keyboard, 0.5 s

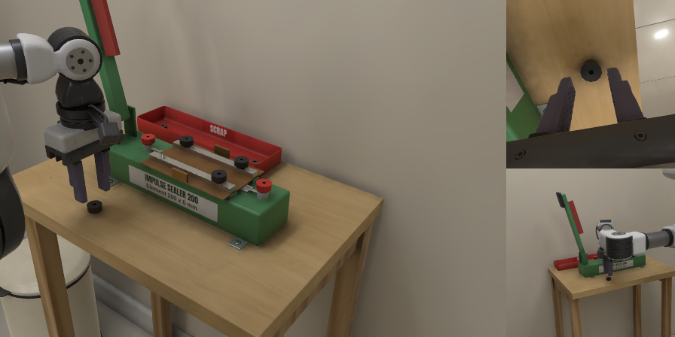R -241 443 693, 1 100 0, -57 0 -82, 36. Base. Camera 487, 2 49 87, 100 -5 0

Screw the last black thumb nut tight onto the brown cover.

> f14
